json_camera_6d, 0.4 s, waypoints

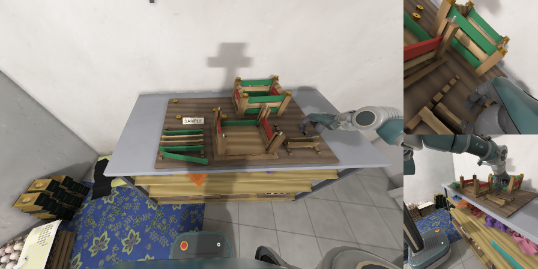R 463 -10 600, 1 59 80, -20 -79 58, 15, tips 15 32 124, 23 62 126, 6 62 125, -10 40 66, -22 39 59. Base. Camera 1359, -2 -63 -77
{"arm": {"position": [0.463, -0.010, 0.600], "rotation": [-0.980, 0.166, -0.110, -0.198, -0.787, 0.584], "gripper": 0.015, "thumb": [0.015, 0.032, 0.124], "index": [0.023, 0.062, 0.126], "middle": [0.006, 0.062, 0.125], "ring": [-0.010, 0.040, 0.066], "little": [-0.022, 0.039, 0.059]}, "base": [0.000, 0.000, 0.000]}

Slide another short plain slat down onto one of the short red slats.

{"arm": {"position": [0.468, 0.021, 0.638], "rotation": [-0.995, 0.086, -0.044, -0.095, -0.799, 0.594], "gripper": 0.015, "thumb": [0.014, 0.031, 0.124], "index": [0.023, 0.062, 0.125], "middle": [0.006, 0.061, 0.125], "ring": [-0.010, 0.040, 0.065], "little": [-0.021, 0.039, 0.059]}, "base": [0.000, 0.000, 0.000]}
